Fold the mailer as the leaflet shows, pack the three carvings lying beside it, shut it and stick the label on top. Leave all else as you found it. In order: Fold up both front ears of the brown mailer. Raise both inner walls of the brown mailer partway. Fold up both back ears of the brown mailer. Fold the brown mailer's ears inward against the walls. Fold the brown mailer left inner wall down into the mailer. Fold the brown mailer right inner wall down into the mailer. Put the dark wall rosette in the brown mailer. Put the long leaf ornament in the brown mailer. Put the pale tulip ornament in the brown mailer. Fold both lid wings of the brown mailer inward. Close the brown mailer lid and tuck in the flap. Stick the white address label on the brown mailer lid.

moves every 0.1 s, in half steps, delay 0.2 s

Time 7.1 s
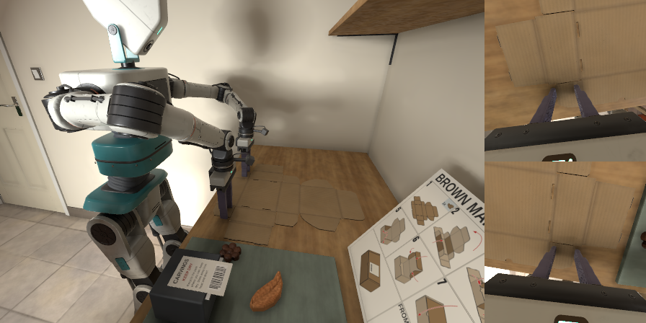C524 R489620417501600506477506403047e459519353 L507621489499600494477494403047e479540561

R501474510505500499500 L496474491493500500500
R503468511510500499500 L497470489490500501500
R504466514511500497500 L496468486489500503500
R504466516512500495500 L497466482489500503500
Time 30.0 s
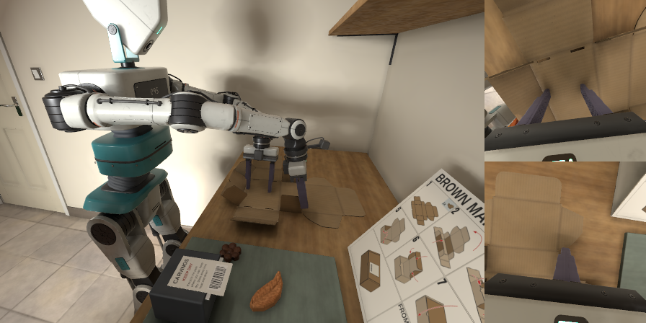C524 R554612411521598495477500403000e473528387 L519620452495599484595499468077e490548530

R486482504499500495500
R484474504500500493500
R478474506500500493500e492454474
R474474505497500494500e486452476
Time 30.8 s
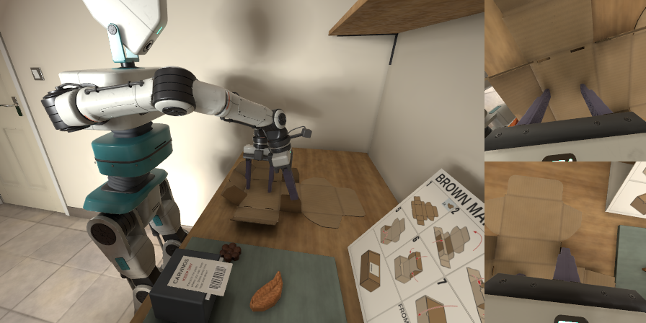C524 R545604414531595493477500403000e469513376 L519620452495599484595499468077e490548530

R464492509498500492500
R464498509498500492500
R466502510497500494500
R468504511497500494500
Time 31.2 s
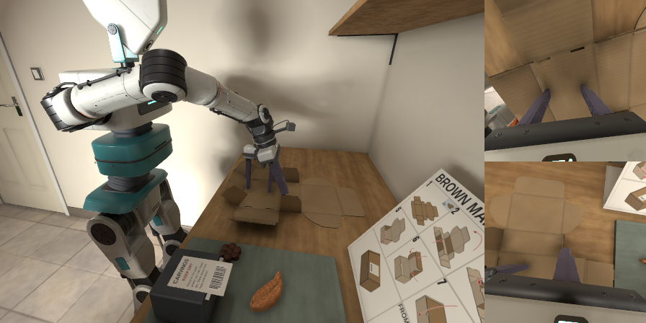C524 R537600416537593491477500403000e466506372 L519620452495599484595499468077e490548530

R466508510499500495500
R467508508499500495500e496506486
R472510509499500495500
R478512506
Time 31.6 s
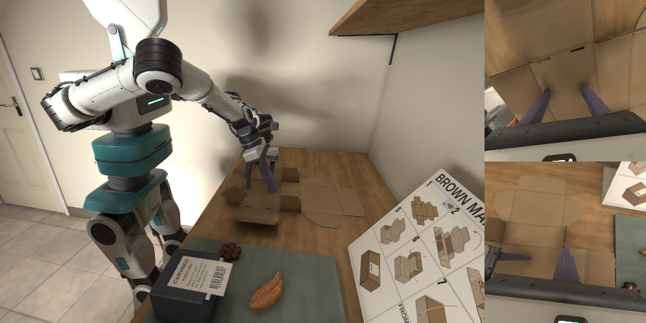C524 R529601418542590490477500403000e464502372 L519620452495599484595499468077e490548530

R485510505
R491510504
R495510501
hold
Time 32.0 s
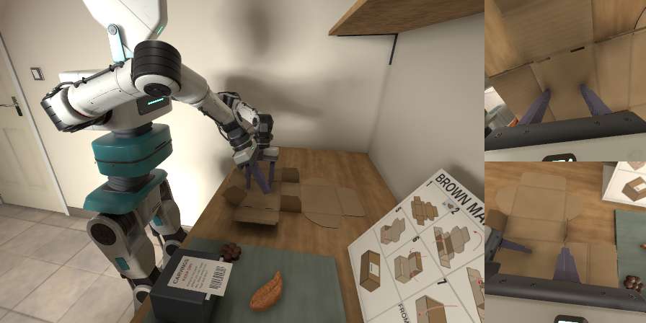C524 R524603420545589489477500403000e464503370 L519620452495599484595499468077e490548530

R500502500
hold
hold
L495482501
L495442501
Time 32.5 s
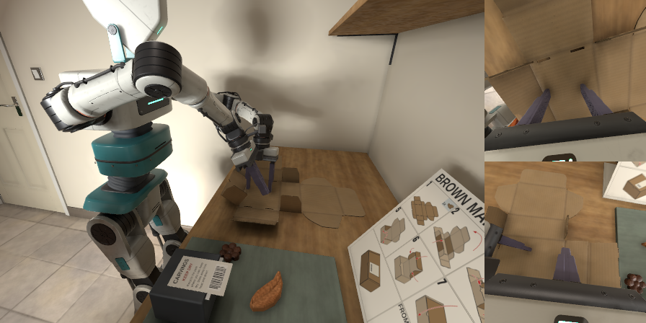C524 R523604420544589489477500403000e465504370 L519620452495599484595499468077e490548530

L503410499
L500406500
L496410507499498497500
L489420519502496492500e501458522
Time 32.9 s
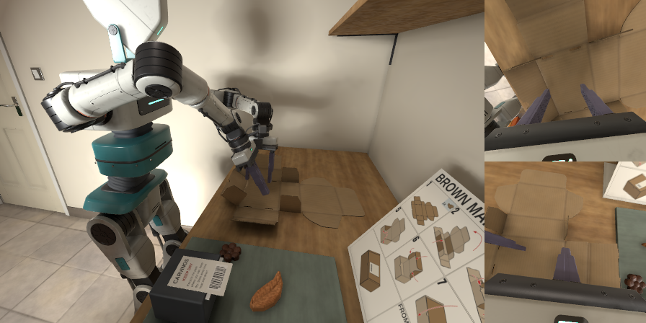C524 R523604420544589489477500403000e464504370 L518607452496599483595499468078e491543532

L476448544506492485500e492466544
L463478566510486476500e482478566
L456494578510484471500e474484575
L459500578511486474500
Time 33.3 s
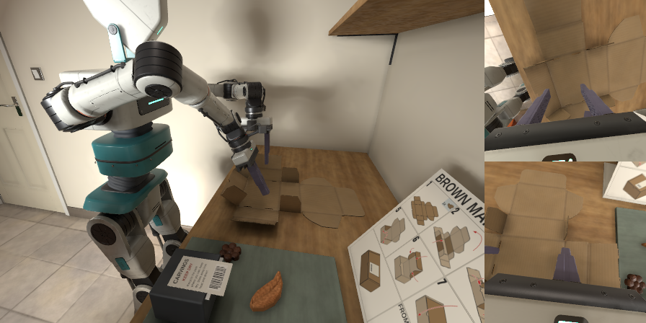C524 R523604420544589489477500403000e464503370 L515592459506599487596491473078e491535538

L469524568508488482500
L484548551504492489500
L502546529503498495500
L515530506503500499500
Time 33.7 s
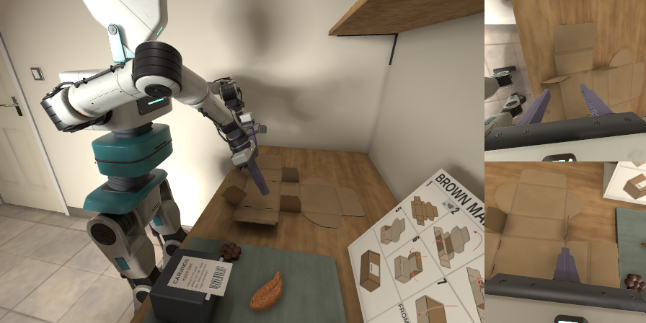C524 R523604420544589489477500403000e464504370 L507595475525597494595474482078e485533553

L521512496502500504500
L526500495502500508500
L535496493501500510500
L540498491502500513500
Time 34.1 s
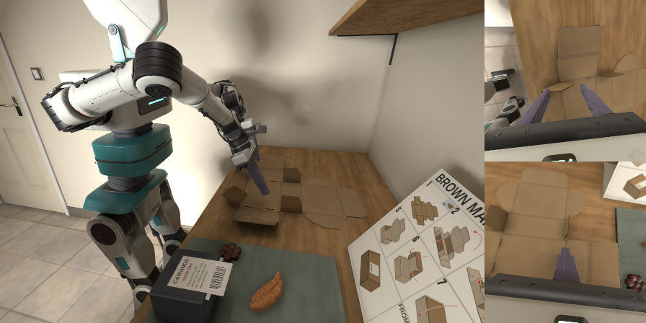C524 R523604420544589489477500403000e464504370 L510600477525597496595475482078e483536554

L542504492502500515500
L541508494502500515500
L539514493502500515500
L537516492502500515500
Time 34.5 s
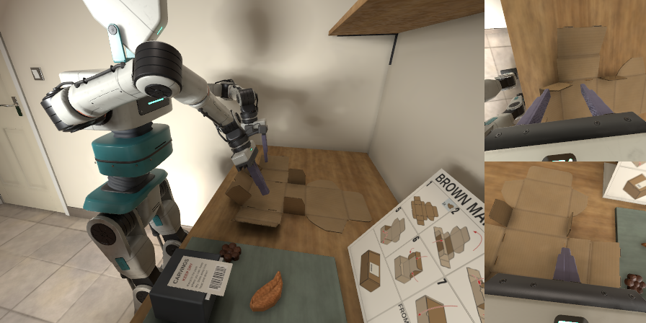C524 R523604420544589489477500403000e465504370 L518600475513599498597487482078e486536549

L535514493503500511500
L532512493502500508491
L523514497
L515512498500500500484
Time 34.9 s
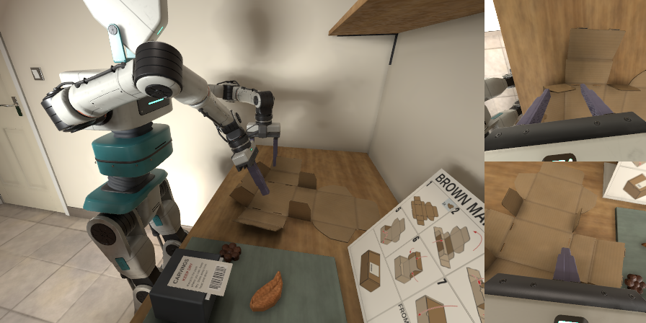C524 R523604420544589489477500403000e465504370 L526602473502600500598498481078e490536541

L510510499
L508510498
hold
L504510500
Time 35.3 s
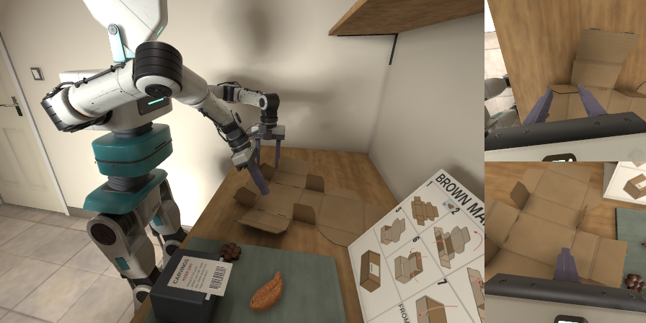C524 R523604420544589489477500403000e465504370 L529604473500600500598500481064e491537537

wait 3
L504510500499500497500
hold
hold
R521480489502504504510 L503480499
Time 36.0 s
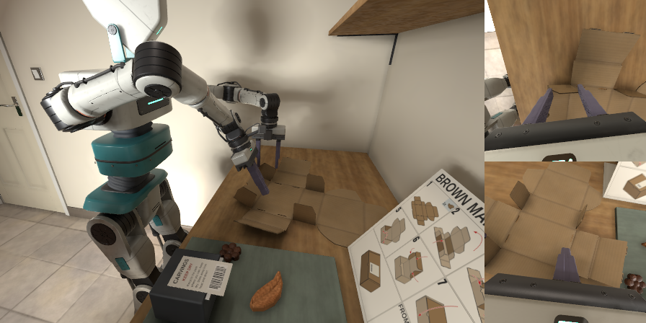C524 R523604420544589489477500403000e465504370 L529604473500600500598500481064e491537537

R544462477502508508518 L502452497498500499503
R563470465503512511500 L491442481496502500500e503472499
R571490458505514512529 L476454465490506501510e503478499
R577502457505514512500 L468476448487508502500
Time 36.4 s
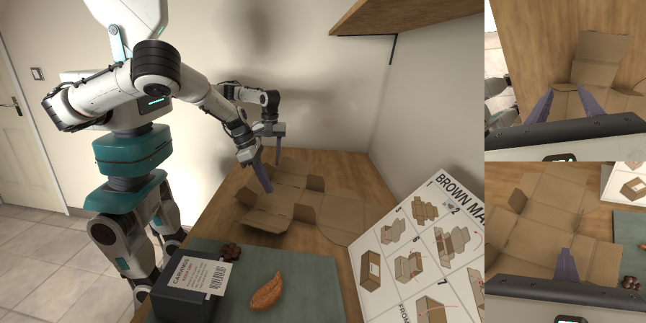C524 R528600417541590489474500403000e464503369 L530599472500600499598499481062e491535537

R578502458505514512511 L464492439485508502516
R576498459505512512500 L463498436484508504500
R571498458503512511500 L465502442484508504500
R549500473501508505500 L477500461
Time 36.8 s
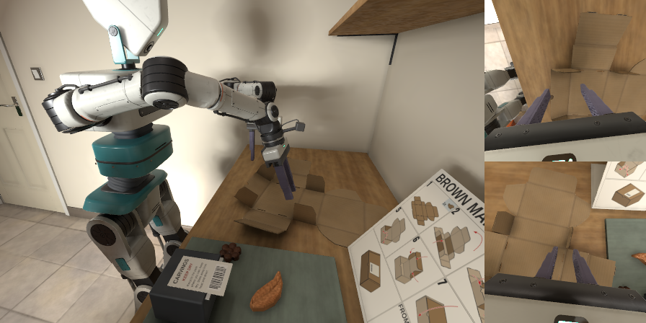C524 R544598408531594488464500407040e467511372 L523593462499600491597498477078e491533536

R519500491500504500500 L490500485
hold
hold
R501500498
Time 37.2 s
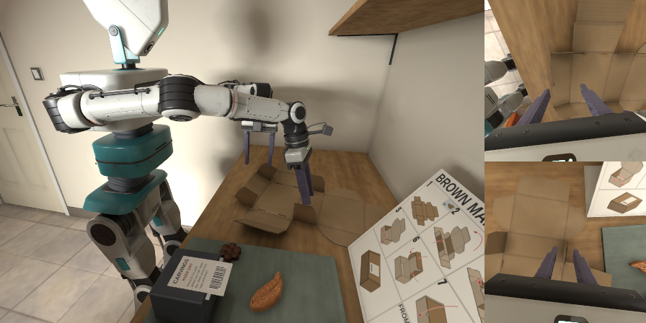C524 R554598403524596489458500409040e471518380 L518593454497599484596498473078e492535534

hold
R500510500500500500490
R500536500
R500558500500500500480
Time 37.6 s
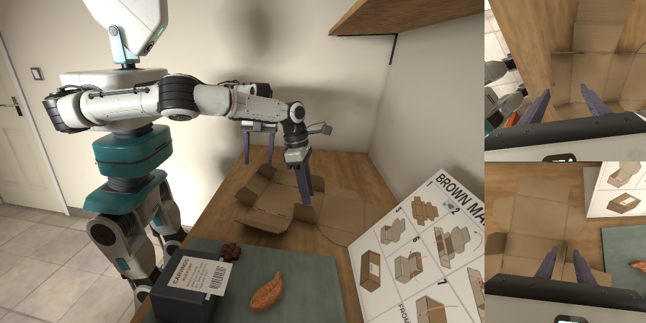C524 R554598402525596488458500409040e470518379 L518593454497599483596498473078e492535534

R500564500
R500552500
R499528502
hold
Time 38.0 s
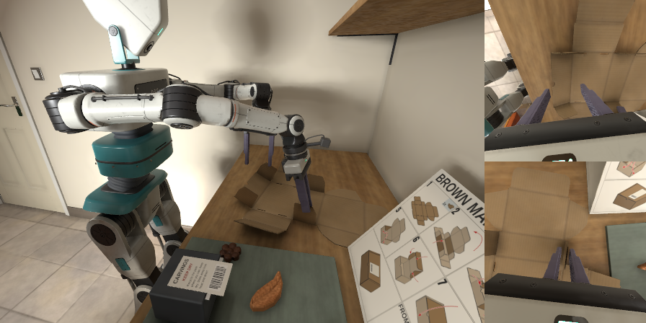C524 R554609402525596488458500409020e471524381 L518593454497599483596499473078e492536534

hold
R500500500500498500480
hold
R498500499500500500500
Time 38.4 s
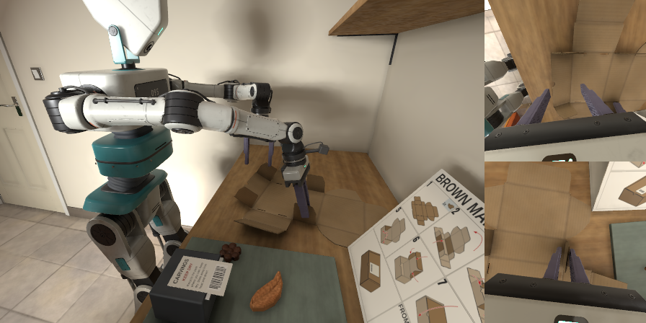C524 R554612403525596488458500409020e471526381 L518593454497599483596498473078e492536534

hold
hold
hold
R498500503500498500500
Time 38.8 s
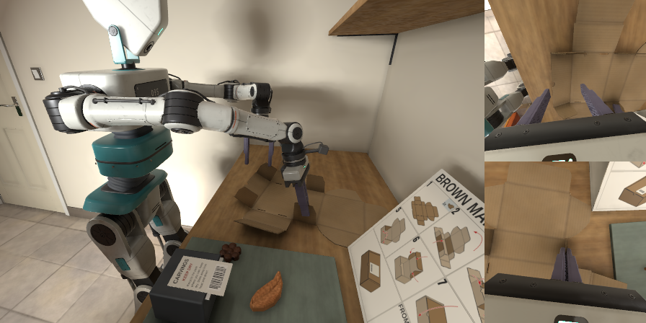C524 R554612403525596489459500409002e471525381 L518593454497599483596499473078e492536534

R493500512500494500500
R484500523500488500500
R477500535500484500500
R473500542500482500500
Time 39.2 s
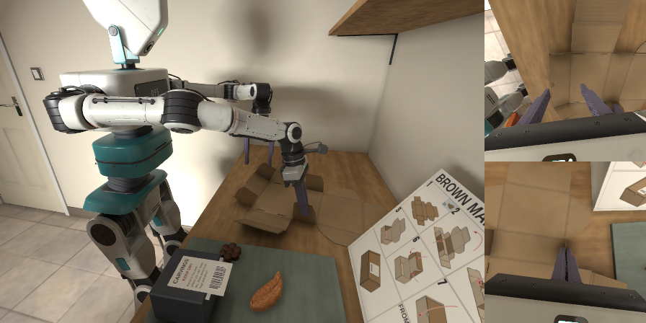C524 R553612404525596489460500408002e471525380 L518593454497599483596499473078e492536534

R472500544500480500500e498478496
R472500539500480500500
R476500532500484500500
R485500521502490501500 L500514500
